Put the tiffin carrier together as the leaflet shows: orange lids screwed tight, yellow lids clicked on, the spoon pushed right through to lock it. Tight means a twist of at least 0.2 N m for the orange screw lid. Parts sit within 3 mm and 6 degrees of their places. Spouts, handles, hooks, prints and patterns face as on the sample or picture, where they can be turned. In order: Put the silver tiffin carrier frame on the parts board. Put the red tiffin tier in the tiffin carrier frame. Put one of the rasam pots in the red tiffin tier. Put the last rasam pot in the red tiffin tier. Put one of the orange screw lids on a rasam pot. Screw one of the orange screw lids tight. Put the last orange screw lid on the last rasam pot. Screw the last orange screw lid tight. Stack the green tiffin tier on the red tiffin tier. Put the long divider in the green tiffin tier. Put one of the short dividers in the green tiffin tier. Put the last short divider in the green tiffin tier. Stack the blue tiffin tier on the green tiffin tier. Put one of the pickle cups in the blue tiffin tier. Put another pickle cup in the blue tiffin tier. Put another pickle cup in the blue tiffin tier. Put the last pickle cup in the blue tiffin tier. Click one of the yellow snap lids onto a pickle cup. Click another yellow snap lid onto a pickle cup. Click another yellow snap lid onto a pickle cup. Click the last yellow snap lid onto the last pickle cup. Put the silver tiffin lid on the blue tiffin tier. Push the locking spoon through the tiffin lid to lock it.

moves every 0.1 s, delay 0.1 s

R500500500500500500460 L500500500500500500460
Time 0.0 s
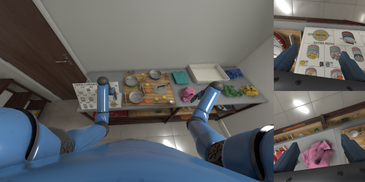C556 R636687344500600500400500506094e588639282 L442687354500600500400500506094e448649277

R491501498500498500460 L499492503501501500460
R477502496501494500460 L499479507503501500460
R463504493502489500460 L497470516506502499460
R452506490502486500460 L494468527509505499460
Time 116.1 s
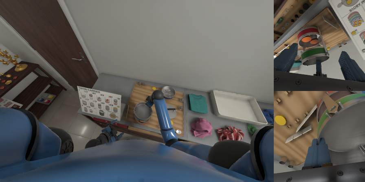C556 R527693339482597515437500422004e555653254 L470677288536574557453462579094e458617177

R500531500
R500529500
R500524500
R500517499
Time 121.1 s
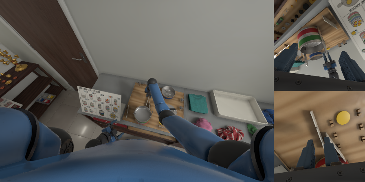C556 R533709370499600498591500458024e548638293 L470677288536574557453462579094e458617177

R501500505501492500500
hold
hold
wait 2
R500511500
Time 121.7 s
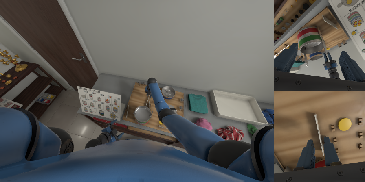C556 R533709372500600500595500467024e548637295 L470677288536574557453462579094e458617177

R500522501
R499527501500499500500
R499527501
R500523501
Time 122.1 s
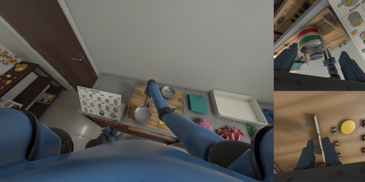C556 R533718372500600499595500468024e547635298 L470677288536574557453462579094e458617177

R500518500
R500514500
R500511500
R500506500
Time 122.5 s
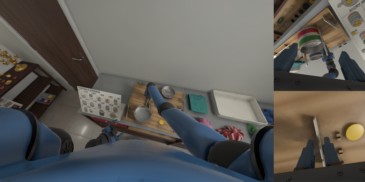C556 R533726372500600499595500468024e546630303 L470677288536574557453462579094e458617177

hold
hold
R500500500500500500476
hold
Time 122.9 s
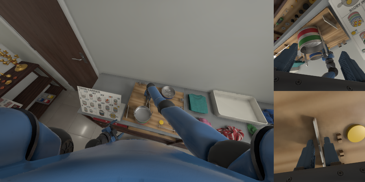C556 R533728372500600500595500468024e546628305 L470677288536574557453462579094e458617177

hold
hold
hold
hold
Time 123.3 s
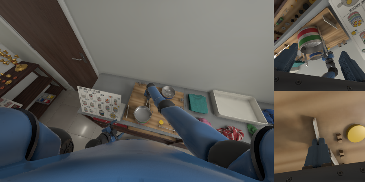C556 R533728372500600500595500468004e546628305 L470677288536574557453462579094e458617177

hold
hold
R499486500501503500500
R498473500501506501500
R496471499500511501500
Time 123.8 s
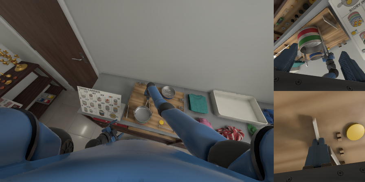C556 R533724372500600501594501465002e546631302 L470677288536574557453462579094e458617176

R494474500500516502500
R493477500501518502500
R493477501501519502500
R493478502501519502500
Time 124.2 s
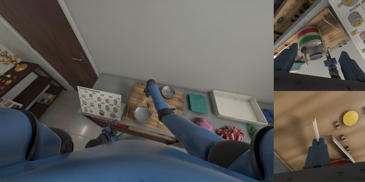C556 R530713373497600502583504444002e547637295 L470677288536574557453462579094e458617177

R493478502501519502500
R494478500501519501500
R494478498502519501500
R493479496502519501500
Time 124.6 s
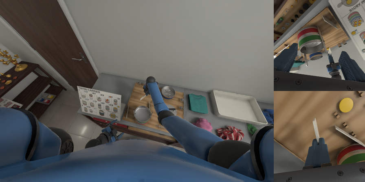C556 R527702373496600506562507422002e547638292 L470677288536574557453462579094e458617177

R493480492501518501500
R494481487500518501500
R495483482500519500500
R494485475500519500500
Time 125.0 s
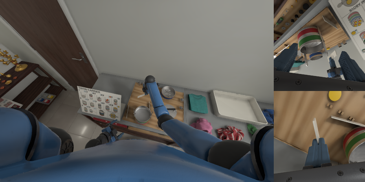C556 R524694368496600508537509407002e546641287 L470677288536574557453462579094e458617177

R494487467499518500500
R495491457497517500500
R495495449496516500500
R496498445496515500500
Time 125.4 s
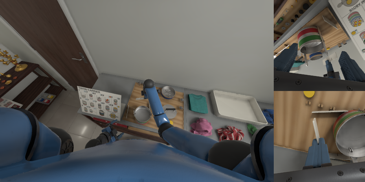C556 R522689352499600507510507401002e547647276 L470677288536574557453462579094e458617177

R496502445496513500500
R496511449496511500500
R497521456496510500500
R498526472497507500500
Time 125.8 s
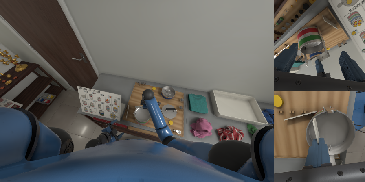C556 R520691329500600502490502400002e551652259 L470677288536574557453462579094e458617177

R499525488
R499515497
hold
R500500500
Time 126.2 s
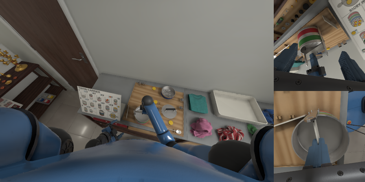C556 R520700323500600500486500401002e553653252 L470677288536574557453462579094e458617177

hold
hold
R501502500500500502500
R502504500
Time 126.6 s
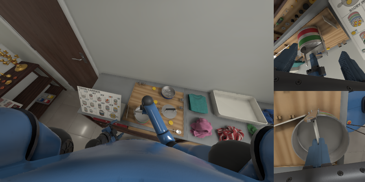C556 R520700323500600500486500401002e553653252 L470677288536574557453462579094e458617177

R501504500500500501500
R500504501
R500505500
R500505500
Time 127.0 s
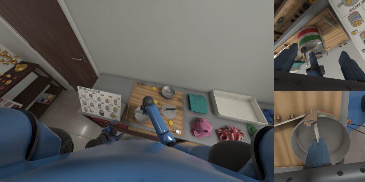C556 R520702323498600500486500401002e554653251 L470677288536574557453462579094e458617177

R500505500
R500504500
R500504500
R500505500
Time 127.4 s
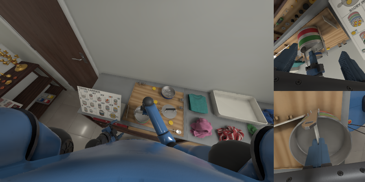C556 R520704323498600500486500401002e554653251 L470677288536574557453462579094e458617177

R500505500
R500504500
R500504500
R500505500
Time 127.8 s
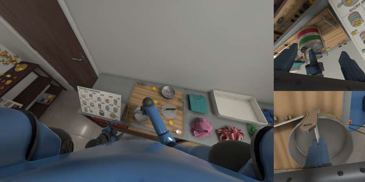C556 R520706323498600500486500401002e554653250 L470677288536574557453462579094e458617177

R500505500
R500505500
R500505500
R500504500
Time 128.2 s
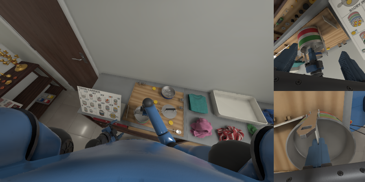C556 R520709323498600500486500401002e554653250 L470677288536574557453462579094e458617177

R500499500
hold
hold
hold
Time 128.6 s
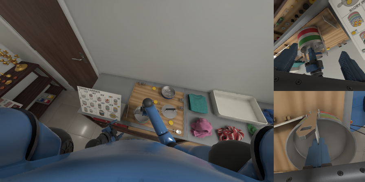C556 R520709323498600500486500401002e554653250 L470677288536574557453462579094e458617177

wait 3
R500500501
R500500502
R500500502
R500500501
R500500500
R500500499
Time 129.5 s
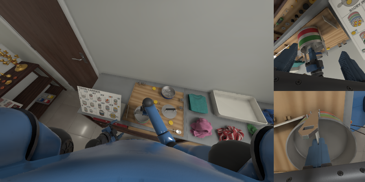C556 R520709324498600500487500401002e554653251 L470677288536574557453462579094e458617177

R500500498
R499500498
R499500498
R500500498
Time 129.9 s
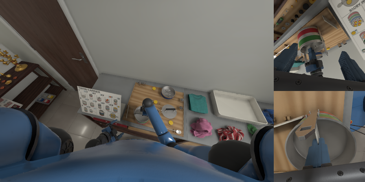C556 R520709323498600500486500401002e554653250 L470677288536574557453462579094e458617177

R500500498
R500501500
R500501501
R500500502
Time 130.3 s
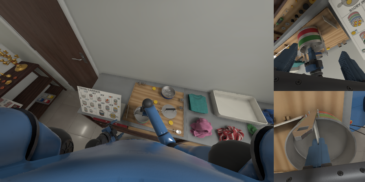C556 R520709323498600501486500401002e554653250 L470677288536574557453462579094e458617177

hold
hold
hold
R501501500500500499500
R501503501
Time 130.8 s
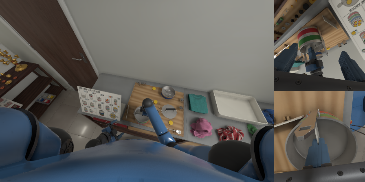C556 R520709323498600500486500401002e554653250 L470677288536574557453462579094e458617177

R500503501
R500502500
hold
hold
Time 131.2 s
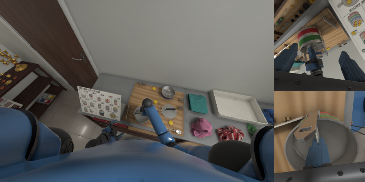C556 R520711323499600500486500401002e554653251 L470677288536574557453462579094e458617177

hold
R500503500
R500506500
R500506500
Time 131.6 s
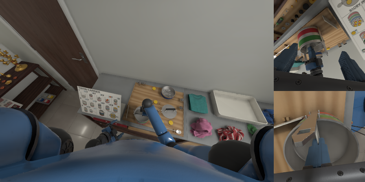C556 R520712323499600500486500401002e554653250 L470677288536574557453462579094e458617177

R500505500
R500503500
hold
hold
R500501500500500500513
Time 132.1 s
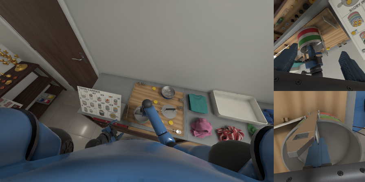C556 R520714323499600500486500401002e554653251 L470677288536574557453462579094e458617177

hold
hold
hold
hold
hold
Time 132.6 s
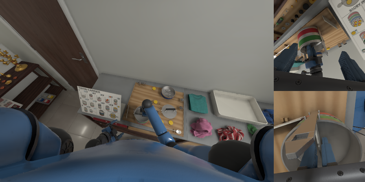C556 R520714323499600500486500401015e554653251 L470677288536574557453462579094e458617177

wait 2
R500487500
R500476501500502500509
R503478506500508499500
R506484511500514499500
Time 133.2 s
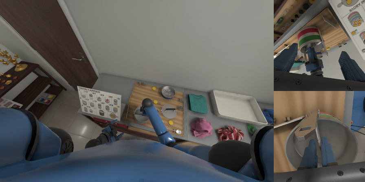C556 R520710323499600500486500401015e554653251 L470677288536574557453462579094e458617177

R506489513500517499500
R506492514499518498500
R507494514499518498500
R507495514499518499500
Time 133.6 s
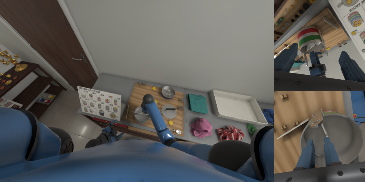C556 R522703328501600500465500406024e552653256 L470677288536574557453462579094e458617177

R507496513499518499500
R507497514500517498500
R507499513500517498500
R506500513499518499500
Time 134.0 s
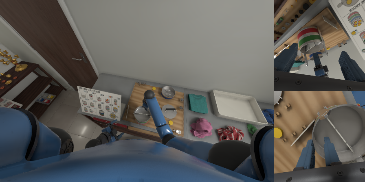C556 R526701335503600498438500422024e551652261 L470677288536574557453462579094e458617177

R506502513499518500500
R506503514499517499500
R507503513499517499500
R507504513499518499500
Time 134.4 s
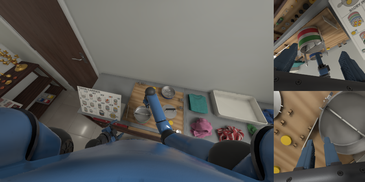C556 R529702341504600495419500442024e550650268 L470677288536574557453462579094e458617177

R506505513499518499500
R506505513499517500500
R506506513499517500500
R506507513499517499500
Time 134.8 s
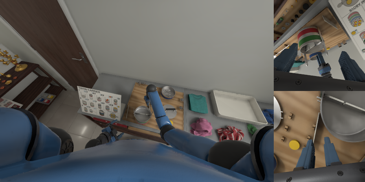C556 R532704347503600493406500466024e550648274 L470677288536574557453462579094e458617177

R506507513499517499500
R506507512499517500500
R504505510499513500500
R503503507499509500500
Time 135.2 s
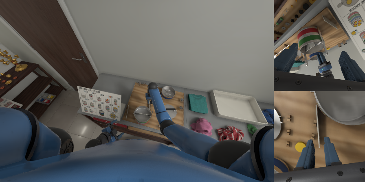C556 R534708353501599490400501493024e550645280 L470677288536574557453462579094e458617177

R502502504500505500500
hold
hold
hold
hold
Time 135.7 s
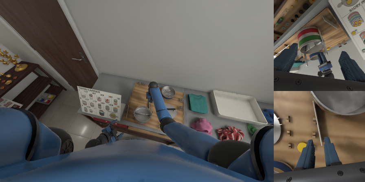C556 R535709355500599489400501502024e550644283 L470677288536574557453462579094e458617177

R500511500
R500522500
R500527500
R500528500
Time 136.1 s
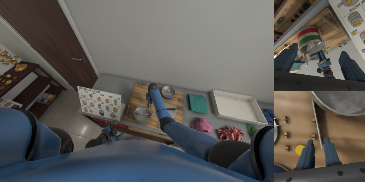C556 R535715355500599489400501501024e550644284 L470677288536574557453462579094e458617177

R500524500
R500518500
R500513500
R500511499
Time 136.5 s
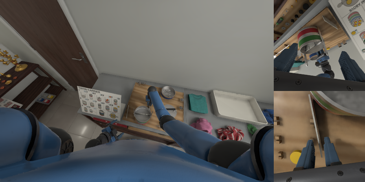C556 R535725355500599489400501501024e549642286 L470677288536574557453462579094e458617177

R500506499
hold
hold
R500500500500500500476
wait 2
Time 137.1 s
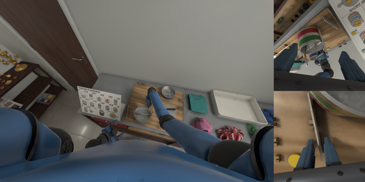C556 R535728355500599489400501501024e549642287 L470677288536574557453462579094e458617177

hold
hold
hold
hold
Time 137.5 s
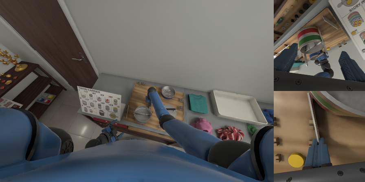C556 R535728355500599489400501501003e549642287 L470677288536574557453462579094e458617177

hold
R502491501
R503482502
R503474501
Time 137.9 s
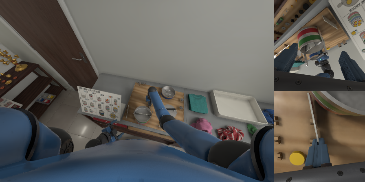C556 R536725355500599490400500501002e549642287 L470677288536574557453462579094e458617177

R503467500
R502459501
R501455500
R500457497499501500500
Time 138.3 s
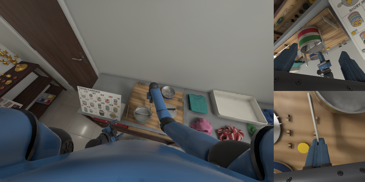C556 R536709356500599490400500501002e550644283 L470677288536574557453462579094e458617177

R497463492499502500500
R490480482500503500500
R485496473500504500500
R483503469499504500500
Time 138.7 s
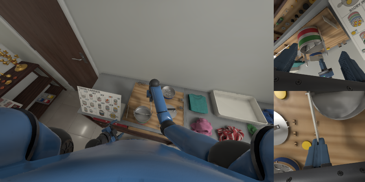C556 R534696350500599490400501505002e550646279 L470677288536574557453462579094e458617177

R482504469499504500500
R482505470500504500500
R483505472500504500500
R487503478500503501500
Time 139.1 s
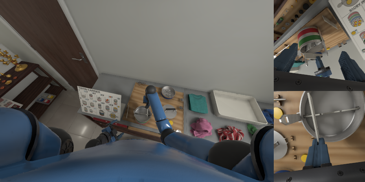C556 R527698338500599490401501510002e550650268 L470677288536574557453462579094e458617177

R492502486500502501500
R496501493
hold
hold
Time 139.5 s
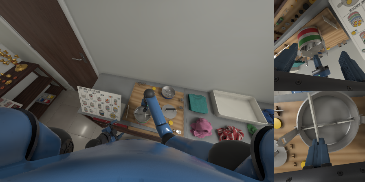C556 R523699331499599490401500514002e550651262 L470677288536574557453462579094e458617177

hold
R501501500
R501503500
R500505500
R500506500
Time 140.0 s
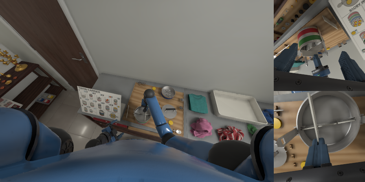C556 R523700331499599490401500514002e551651262 L470677288536574557453462579094e458617177

R500506500
R500505500
R500505500
R500505500
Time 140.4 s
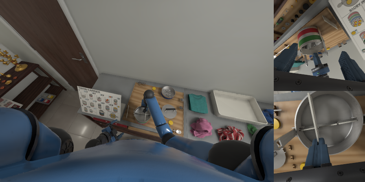C556 R523703331499599490401500514002e551652262 L470677288536574557453462579094e458617177

R500505500
R500505500
R500505500
R500505500
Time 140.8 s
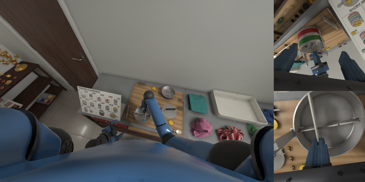C556 R523705331499599490401500514002e551652262 L470677288536574557453462579094e458617177

R500506500
R500506500
R500505500
R500505500
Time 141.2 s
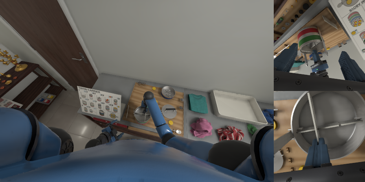C556 R523707331499599490401500514002e551652262 L470677288536574557453462579094e458617177

R500505500
R500505500
R500504500
hold
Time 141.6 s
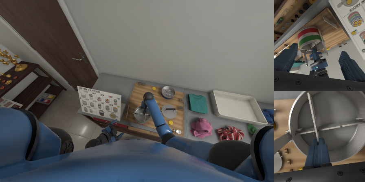C556 R523710331499599490401500514002e551652262 L470677288536574557453462579094e458617177

hold
hold
R500503500
R500506499
R500506500
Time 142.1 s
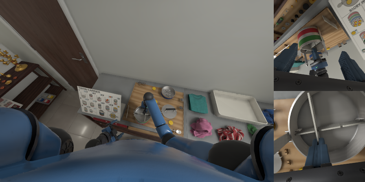C556 R523711331499599490401500514002e551652262 L470677288536574557453462579094e458617177

R500505500
R500503500
hold
R500501500500499500500
